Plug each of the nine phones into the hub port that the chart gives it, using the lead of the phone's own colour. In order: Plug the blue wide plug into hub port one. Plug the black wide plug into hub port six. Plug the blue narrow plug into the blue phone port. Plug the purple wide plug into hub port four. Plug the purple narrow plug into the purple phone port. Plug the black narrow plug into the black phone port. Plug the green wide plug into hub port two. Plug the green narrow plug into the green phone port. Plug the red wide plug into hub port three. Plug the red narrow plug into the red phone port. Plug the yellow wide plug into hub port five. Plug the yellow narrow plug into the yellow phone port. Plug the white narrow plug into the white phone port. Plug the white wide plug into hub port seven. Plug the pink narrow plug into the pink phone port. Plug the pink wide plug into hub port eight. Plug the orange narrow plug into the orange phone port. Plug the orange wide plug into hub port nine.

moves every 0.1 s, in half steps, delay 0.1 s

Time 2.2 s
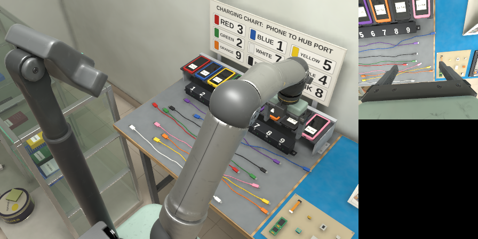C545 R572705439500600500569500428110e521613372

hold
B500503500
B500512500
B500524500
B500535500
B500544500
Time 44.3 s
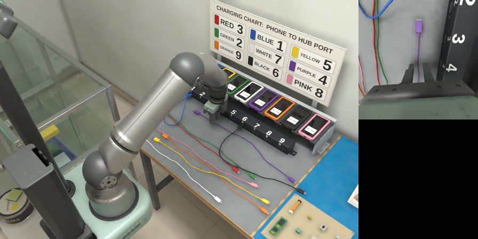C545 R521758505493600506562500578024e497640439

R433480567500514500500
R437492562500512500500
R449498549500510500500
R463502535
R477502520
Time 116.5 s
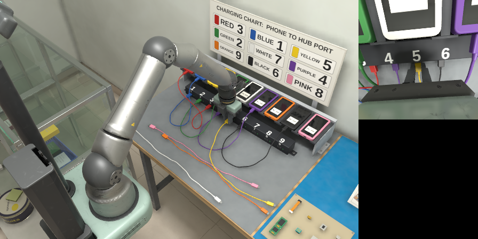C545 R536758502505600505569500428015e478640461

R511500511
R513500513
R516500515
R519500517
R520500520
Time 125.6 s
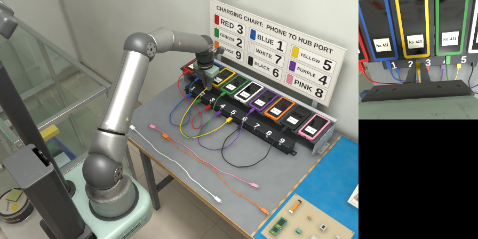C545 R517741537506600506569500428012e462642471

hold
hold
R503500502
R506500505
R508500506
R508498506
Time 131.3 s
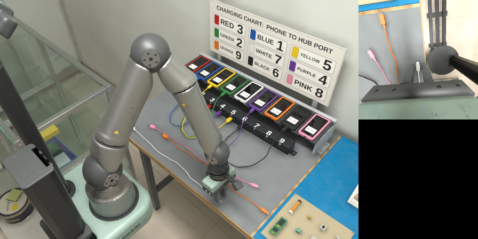C545 R520754406506600493426500433021e476617428

R493516510
R487530517500498500500
R489534517
R493530510
R496518505
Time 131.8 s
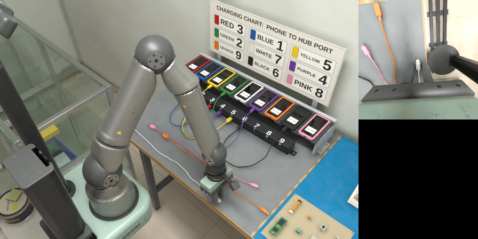C545 R518760409506600493427499432021e479619428

hold
hold
hold
R500500500500500500480
hold
hold
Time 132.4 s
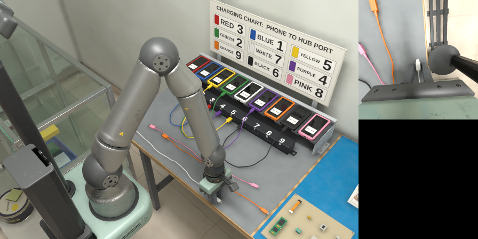C545 R517762409506600493427500432012e481620428

hold
R502488507
R504464518
R507446543500490500500
R513440575500472500500
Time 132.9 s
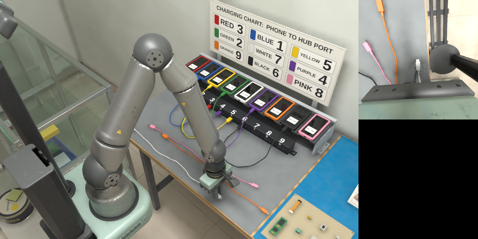C545 R518757412506600493427500431012e477619430

R517446596500458500500
R519456603500450500500
R523464608500444500500
R525470615500444500500
R526476616500444500500
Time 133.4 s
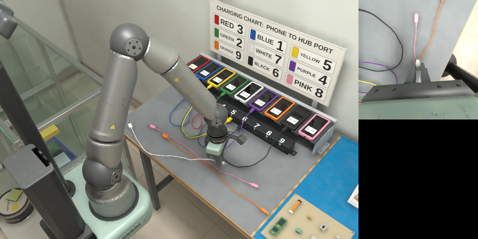C545 R523744440508600496464499407012e462615437

R528480618502446501500
R530484619502446501500
R531488617501446498500
R530492614501444498500e518528536
R531494610502442501500e525534537
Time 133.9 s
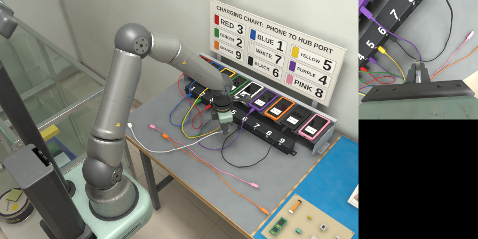C545 R530739473509600501516499401012e463619445

R532498606502442501500
R532502596501444498500
R533504588501450498500
R534506584500460500500
R533508568502474501500
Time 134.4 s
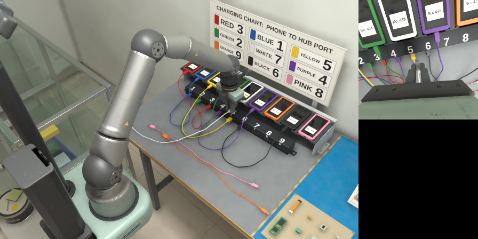C545 R539739500507600505563499422012e471630454

R529508550503488500500
R521506529
hold
R502500501
hold
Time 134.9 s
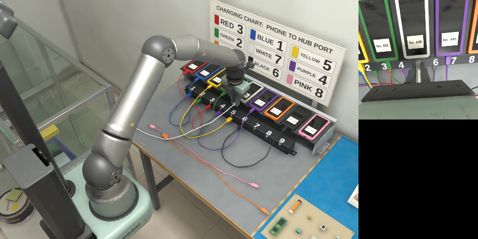C545 R544741509506600506569500428012e477638459

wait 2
R500500500
R502500501
R504500505
R507500508
R510500507
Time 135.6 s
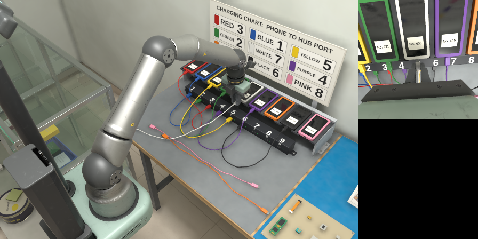C545 R545740510506600506569500428012e477638459

R510500507
R511500509
R513500510
R514502511
R514502511
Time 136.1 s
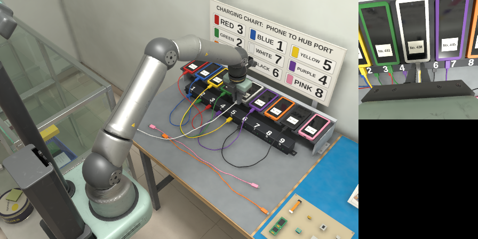C545 R546740512505600505569500428012e479641460

R518502516
R503502502501500498500
hold
hold
hold
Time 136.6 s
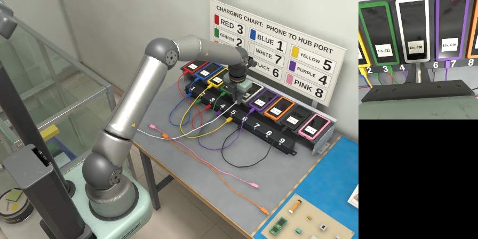C545 R546740512505600505570500428012e479641460

hold
hold
R500502500502500497500
R500502497
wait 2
R498500499
R498500499500502500513
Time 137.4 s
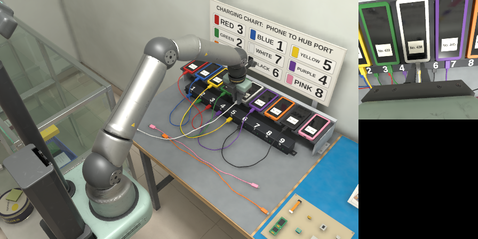C545 R546740512506600506570500428012e479640460

hold
R498500499
hold
R492490497500496500500
R476474492500492500500
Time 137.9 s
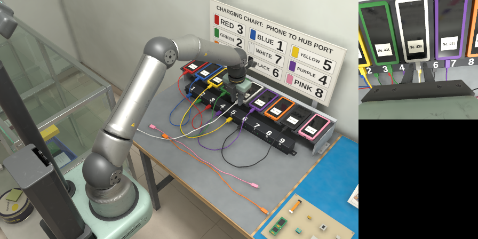C545 R546740511506600506569500428025e478640460

R456468489500478500500
R439478488500458500500
R429490488497446500500
R420496489497442500500
R409502493500442500500
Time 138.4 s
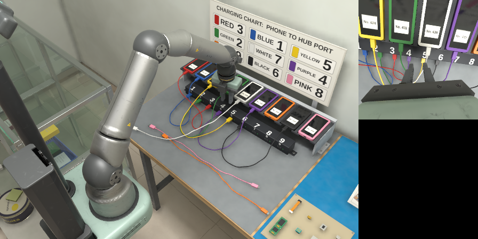C545 R535735508505600508584500446025e472629453

R398504492502442501500
R388506492499442502500
R379508493499444502500
R375510495500446500500
R376512493500448500500
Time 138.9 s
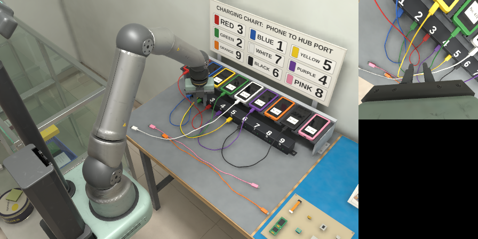C545 R504736506500600508600500504025e463619446

R377514496499450502500
R378516497499452502500
R377518496500452500500
R377520496500450500500
R378524497499450502500
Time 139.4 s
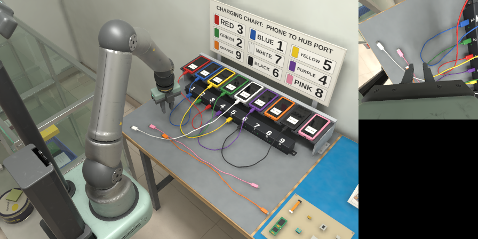C545 R470740504496600507586499550025e453614443

R380530498499452502500
R387534499502458501500
R400536499502470501500
R426538498500482500500
R454538500
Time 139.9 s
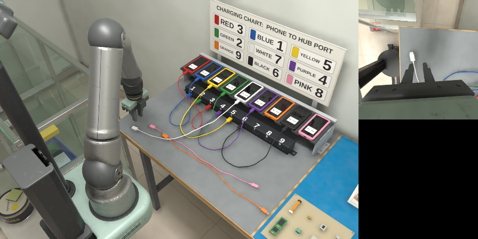C545 R438749503493600505559500581025e445616449

R480528500e486514525
R494512501e493506510
Re499502502
R500500500
hold
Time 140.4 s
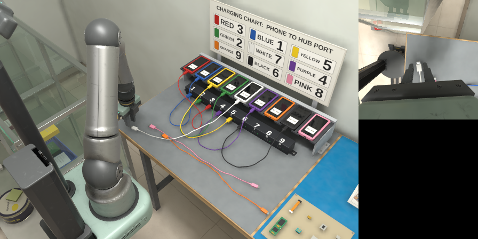C545 R432755503493600505557500583025e441619454

R505508496499498502500
R515522491499494502500
R519532489499492502500
R513532493
R508524496
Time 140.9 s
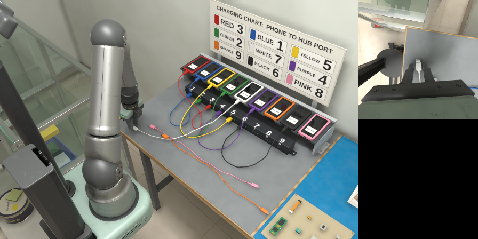C545 R435760502492600504553501585025e444621456

R503512500
hold
hold
R500500500502500501476
hold
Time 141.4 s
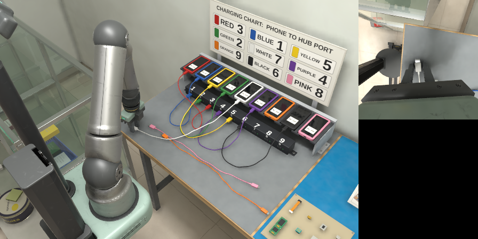C545 R435762502492600504553501585022e445623458

hold
hold
R503496500
R515478494
R534460486
R564454473500508500500
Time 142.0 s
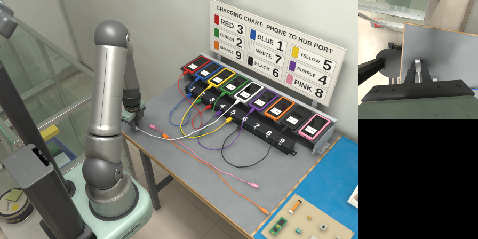C545 R437760501492600505553501585015e447622456

R592458462498520499500
R607466456498532499500
R611474454500540500500
R612482453500546500500
R614484457500548500500
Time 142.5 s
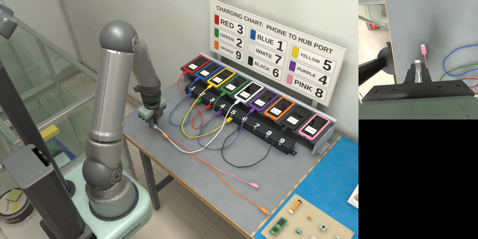C545 R461750491493600506571500571015e456614441

R616488458500546500500
R617490459498546499500
R616494461498548499500e526506490
R616496464500550500500
R617500466500552500500
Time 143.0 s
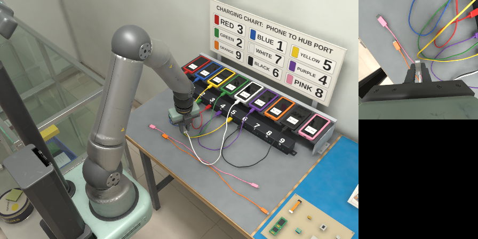C545 R490746481496600508593501537015e464614433

R619504470500554497500
R617508476500556497500
R610510481500556500500
R600514489500556500500
R589516496498558499500
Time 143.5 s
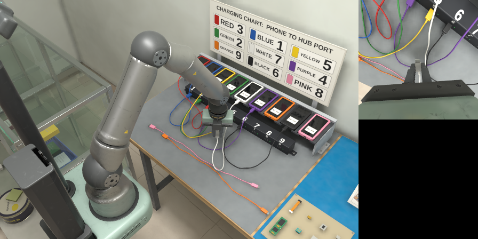C545 R526748472501600509598501480015e476620434

R580518504498558499500
R574522512501556498500
R570530521501546498500
R565534527501532498500
R551530529500518500500
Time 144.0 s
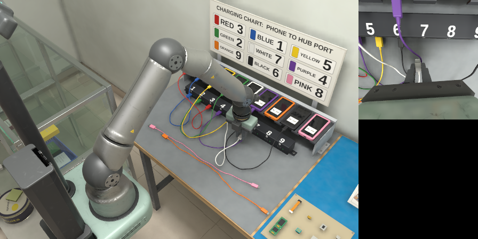C545 R548754474505600507575501434015e486632444

R534520524
R516510515
hold
R500500500
hold
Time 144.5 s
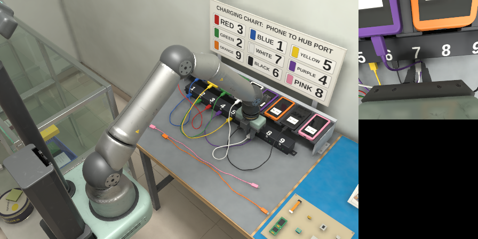C545 R556758479506600507570501428015e491640448

hold
R503500500
R506500502
R508500506
R507500508
R507500508
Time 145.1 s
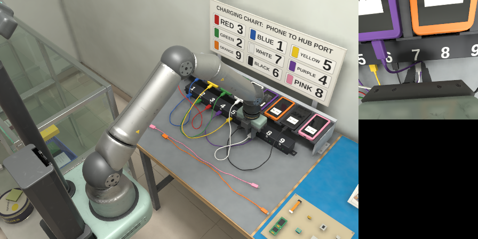C545 R557758480506600507570501428015e491641448

R510500507
R513500510
R513500513
R515500514
R518502516
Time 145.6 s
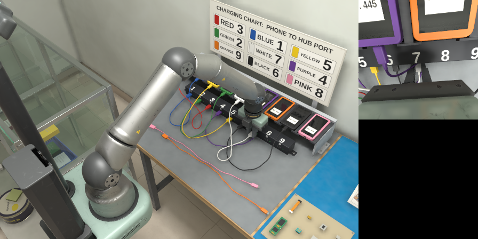C545 R558758481504600505570501428015e492642449

R521502519
R523502520
R500502500500500500500
hold
hold
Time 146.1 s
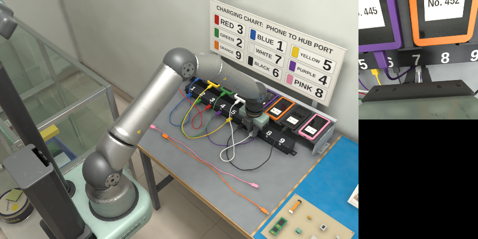C545 R559758482504600505569501428015e492643450

hold
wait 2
R497502498
R495502496
hold
hold
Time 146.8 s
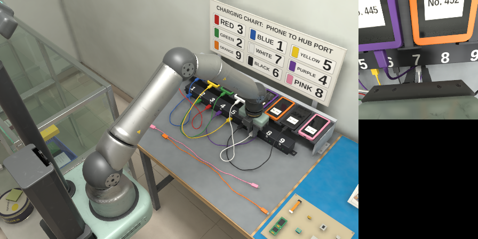C545 R559758482504600506569501428015e492643449

R500500500500500500500
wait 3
R500500500500500500510
R500500500500500500505
hold
hold
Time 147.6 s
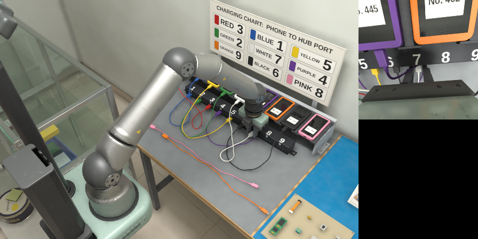C545 R559758482504600506569501428021e492643449

R497490498499500502500
R492468491
R488448483500508500500
R486440476500528500500
R486446472500546500500
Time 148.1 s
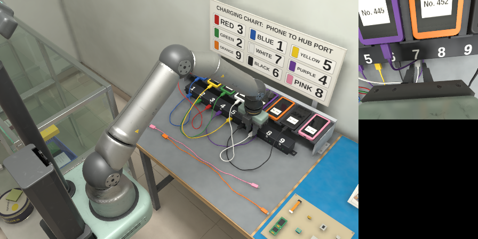C545 R557752480504600505567501426020e489638447

R488456466500554500500
R490468454500556500500
R490478444498558499500
R491484433498556499500
R494490420500556500500
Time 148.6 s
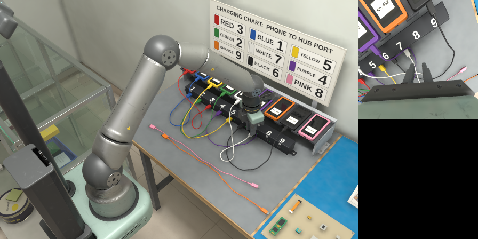C545 R554741468507600503524501403020e480629445

R496498406499556502500
R498506398499556502500
R499516390498554499500
R500526386498554499500
R501534394500546500500
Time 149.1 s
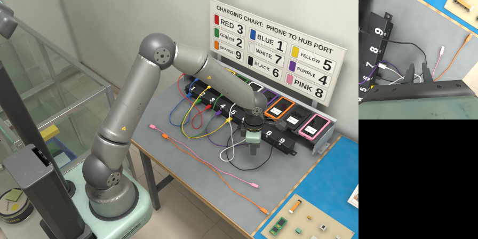C545 R553741442507600498470501405020e479625440

R503544411500532500500
R501548433500518500500
R501544460
R500534480497502500500
R501516496
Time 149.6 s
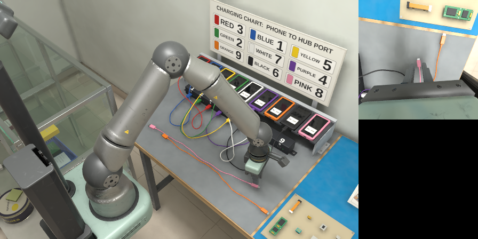C545 R554753420506600497446501416020e488629435

R500504500500500500500
hold
hold
R494514508498496499500
R487528513498494499500
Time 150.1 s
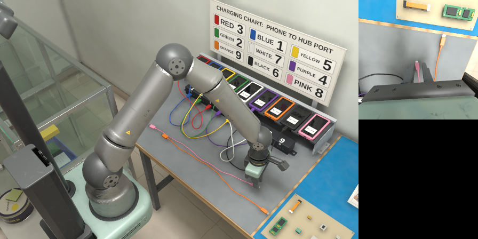C545 R554755420506600496446500416020e490630435

R490532513
R494528508501498498500e510514510
R496518502e505510506
Re502502501
hold
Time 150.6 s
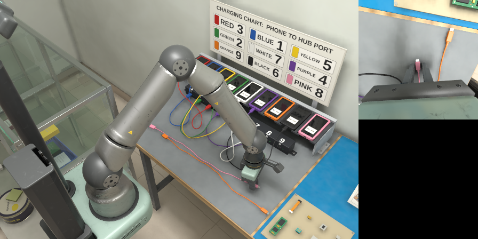C545 R551762422508600496448500414020e491633437

hold
R502500501500500500480
hold
R500500500
hold
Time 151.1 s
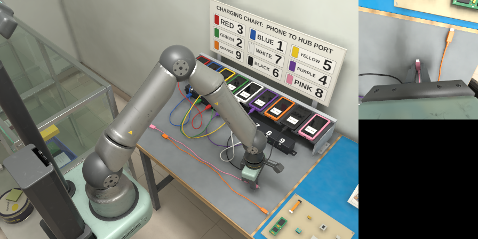C545 R552762422508600496448501414012e491633437

R501496498
R515484487
R534468473
R557460453
R576458437500498500500
R583464428500492500500
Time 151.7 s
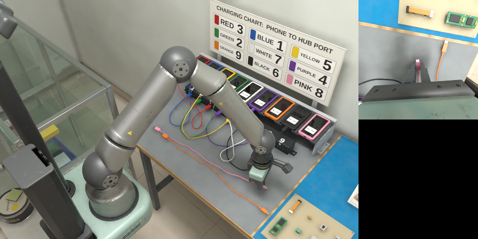C545 R559756416508600496448501414012e493633434

R586468428500484500500
R581472434500468500500
R572474442498456499500
R556476460498460499500
R542476485500466500500
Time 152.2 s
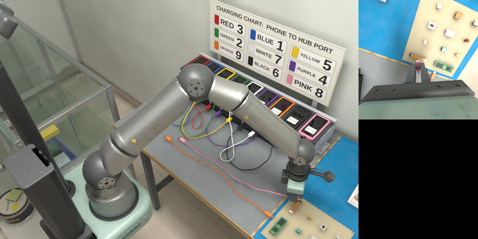C545 R581747398508600497469500405012e504638420

R527474514501468498500
R515470537501468498500
R504468561500458500500
R499470580500448500500
R496478590500446500500
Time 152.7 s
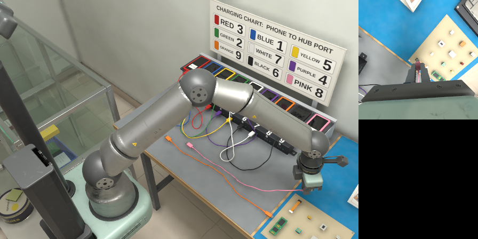C545 R588739403509600501504500400012e504638417

R494486594500446500500
R496494593500444500500
R501498594500446500500
R510506601500452500500
R521512604500460500500
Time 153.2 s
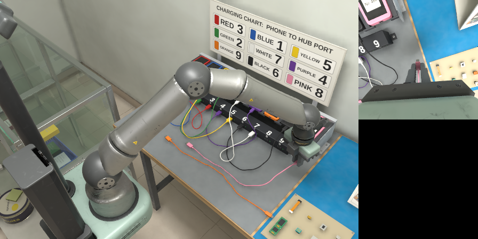C545 R587736429507600505554500416012e502637422

R534518594500476500500
R541520577
R538516555503498500500
R530508533
R517502513
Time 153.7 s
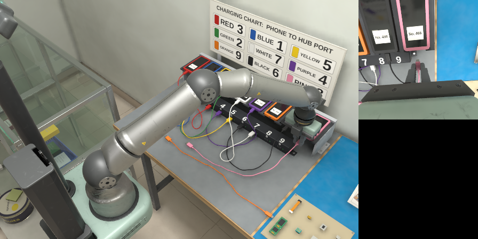C545 R595740452506600506570500428012e509650430

hold
R500500500
hold
hold
R503500502
R506500505
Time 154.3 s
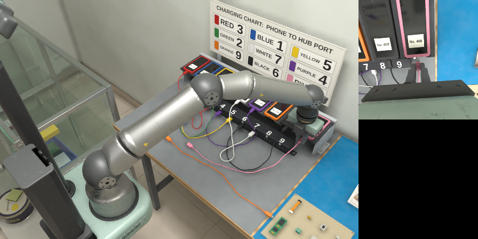C545 R597740454506600507570501428012e510653431

R508502506
R508500506
R508500506
R508500509
R510500510
